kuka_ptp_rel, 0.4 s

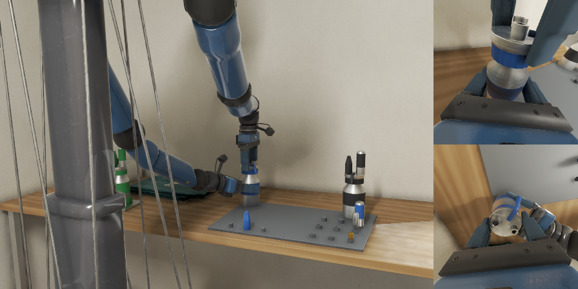R joints -19 49 36 0 -85 -75, 655 -14 995, -1 0 -100, -100 -8 1, 66. L joints -17 19 42 137 -19 38, 657 -15 916, 83 -49 -26, -51 -86 -1, 71. Torso joints 830. Base. Camera -775 -730 1338, 85 51 -16, 51 -86 -3

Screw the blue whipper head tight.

R: PTP_REL {A1 0.01, A2 -0.20, A3 0.43, A4 0.00, A5 -0.19, A6 1.23}
R: GRIP(52.3)
L: GRIP(59.8)
